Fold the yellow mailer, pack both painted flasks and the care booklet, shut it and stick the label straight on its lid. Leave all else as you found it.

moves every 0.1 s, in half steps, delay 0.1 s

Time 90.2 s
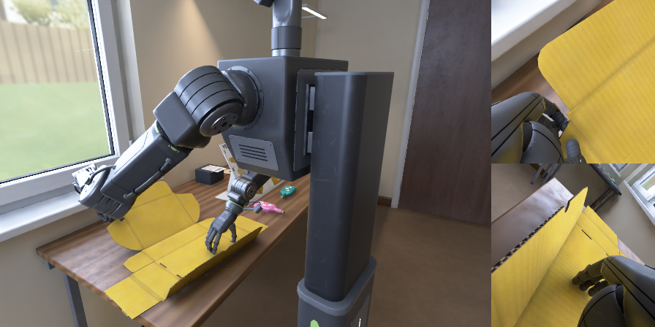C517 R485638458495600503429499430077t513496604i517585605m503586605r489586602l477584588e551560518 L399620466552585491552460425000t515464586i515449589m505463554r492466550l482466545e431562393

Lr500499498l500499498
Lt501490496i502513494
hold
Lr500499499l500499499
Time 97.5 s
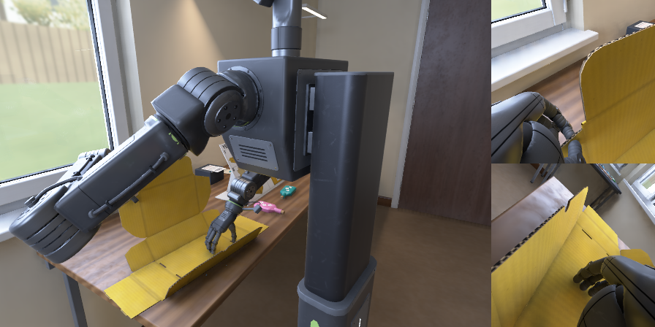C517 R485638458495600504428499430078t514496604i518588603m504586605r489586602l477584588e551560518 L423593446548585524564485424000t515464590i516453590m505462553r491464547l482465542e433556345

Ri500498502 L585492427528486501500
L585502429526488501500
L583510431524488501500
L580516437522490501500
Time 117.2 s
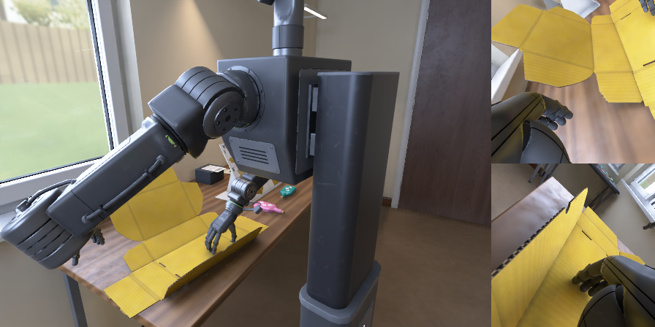C517 R484638458494600503428498431076t512496603i518585605m502585605r489586602l477584588e552557514 L393619423500600500478500402081t513510603i517411604m503410605r490409602l477412586e431557346

R501526540m502498502 L498500536 B490511499
R499526540 L496500536 B490510499
R500524538 L496500534 B490510500
R502524536t500501501 L498500532 B491509500
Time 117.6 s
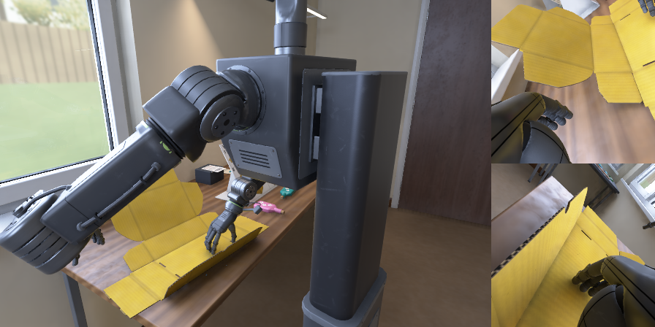C517 R484638458495600503427499431077t512496603i518585605m503585605r489586602l477584588e552554510 L393619423500600500478500402081t513510603i517411604m503410605r490409602l477412586e430559345

R502524530505498493500m502499503 L499500526 B493507499
R503524525 L499500522 B495505499
R504524521t500501500 L498500516 B497504500
Rt500501500
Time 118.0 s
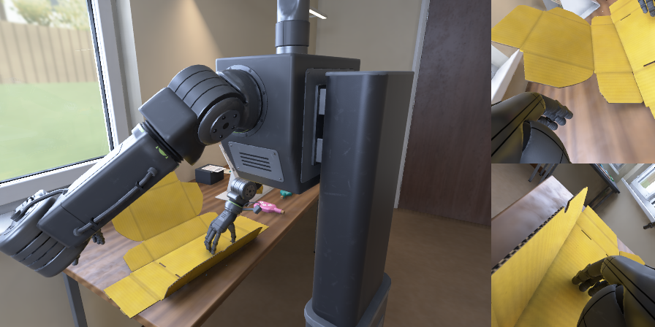C517 R484638458495600504428499431076t514496604i518585605m504585605r489586602l477584588e551551508 L393619423500600500478500402081t513510603i517411604m503410605r490409602l477412586e430560345

Rm501499503
Rm501500502
Rm500500502
Rt498500500
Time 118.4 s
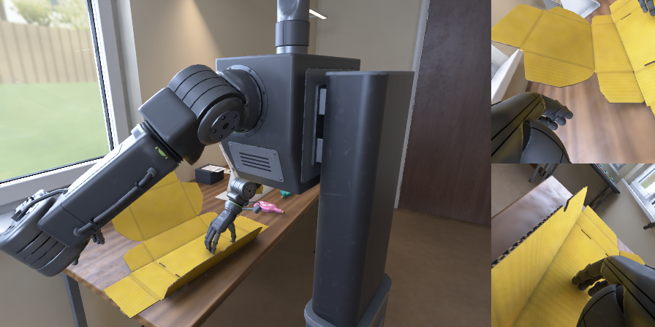C517 R484638458495600504428499431076t515497604i518585605m505586605r489586602l477584588e551551508 L393619424500600500478500402081t513510603i517411604m503410605r490409602l477412586e430560345

Rm499499502
hold
Rm498499502
hold
Rt497500500
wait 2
R500500502500500500500m498499503
hold
Rt498499500
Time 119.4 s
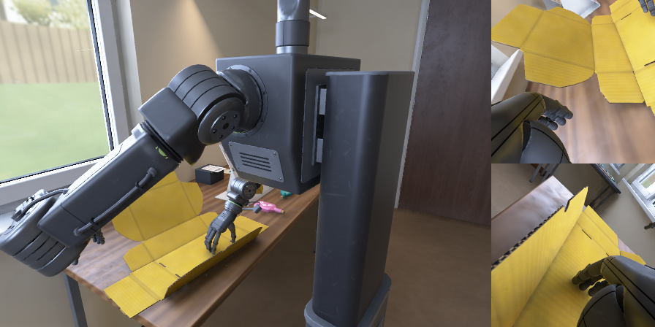C517 R484638458495600503428499431076t514498604i518585605m504586605r489586602l477584588e551551508 L393619424500600500478500402081t513510603i517411604m503410605r490409602l477412586e430560345

Rt500497500m498499500
Rt501496500
Rm498500499
hold
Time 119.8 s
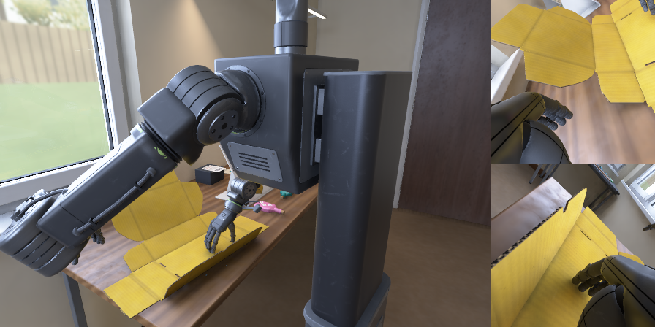C517 R484637458495600503428498430078t512495604i518585605m503585607r489586602l477584588e551550509 L393619424500600500478500402081t513510603i517411604m503410605r490409602l477412586e430560345

hold
Rm499500499
hold
hold
Rm500499500
hold
hold
Rm501499500
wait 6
Rm501499500
hold
Rm501499501
hold
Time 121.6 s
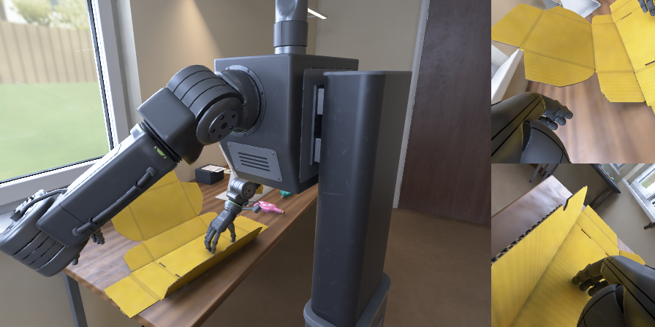C517 R484637459495600503428499431080t513493604i518585605m503585606r489586602l477584588e551551508 L393619424500600500478500402081t513510603i517411604m503410605r490409602l477412586e430560345

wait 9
R502506498m501500500 L511524507497504490500t500497501i500503501m500504500r500504500l500503502
R502510498 L520548516494510479500
R502516498 L529564524493514473500l500502501
R502518498 L533564526491514473500
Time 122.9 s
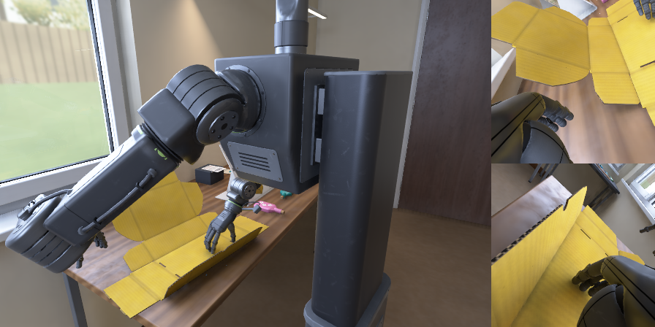C517 R484638459494600503428498431080t513493604i518585605m504585605r489586602l477584588e551551508 L395625426509600498474500403081t513508604i517414605m503414605r490413602l477415587e430562353

R504518500 L540558523493512475500
L544548519492508479500
L546522505496504485500
Rt499502501i500501500m500502501 L547496491497498494500
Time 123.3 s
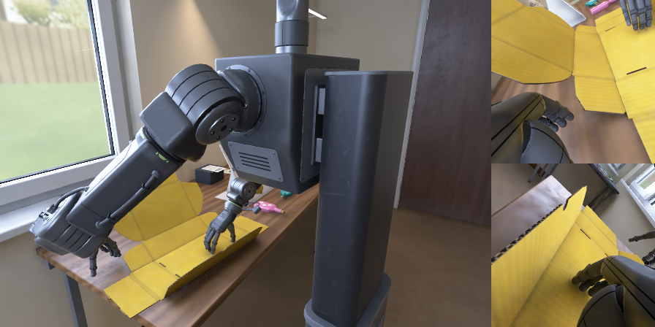C517 R483638458494600503428498431080t513492604i518585605m504584604r489586602l477584588e551551508 L402634429522597493469500405081t513507604i517414605m503414605r490414602l477417588e432565363

L551474478500488502500
Rt499502500 L556462472501478508500
Rt499502500m500503502 L564458473502470516500
Rt499503500 L573460478504466521500i502501501
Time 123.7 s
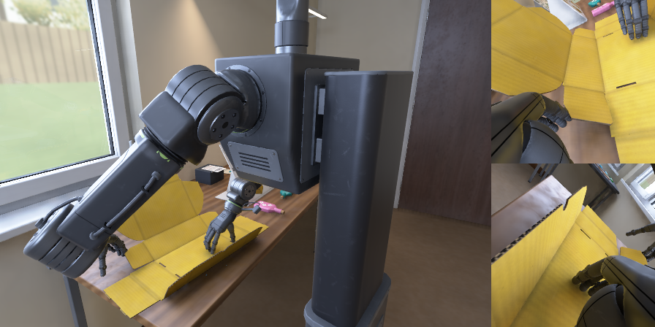C517 R483638458494600503428498431080t513492604i518586605m504584604r489586602l477584588e551551508 L409630425520598495477499403081t513507604i516414605m503414605r490413602l477417588e434565351

L580466489505464525500
R504518500t500504500 L585472500507462525500
Rt500505501m500504502 L587480512510460521500i503500500
Rt500505501 L584484520510460517500i503500500
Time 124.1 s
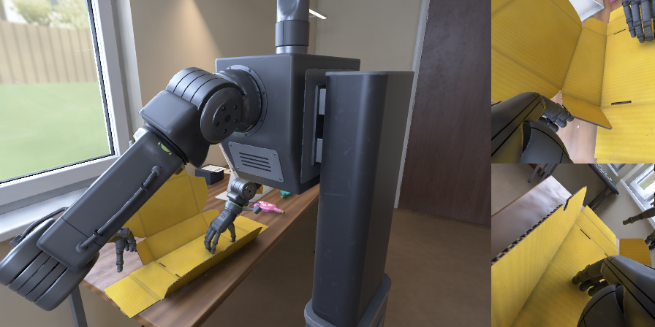C517 R484638458494600503428498431081t512492603i518586605m503585605r489586602l477584588e551551508 L423624424504600500501500400080t513507604i517415606m503414605r490413602l477417588e440564331

L579490527513458512500
L570496534513456508500
Rm500504501 L560504539513452506500i501497499
L553512542511452505500
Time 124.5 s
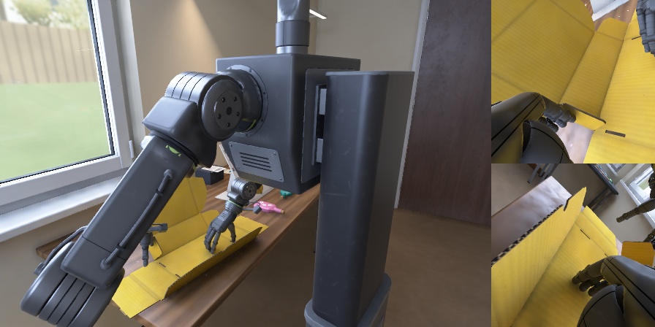C517 R484638458494600503428498431080t512492603i518586605m503585605r489586602l477584588e551551508 L434623428499600507522507403079t513507604i519418606m503414605r490413602l477417588e448570329

L547516546511452505500i500495498
L541522549509452505500i500495498
Rm501505501 L532526552509452505500i500495498
L526530549507456505500i500495497
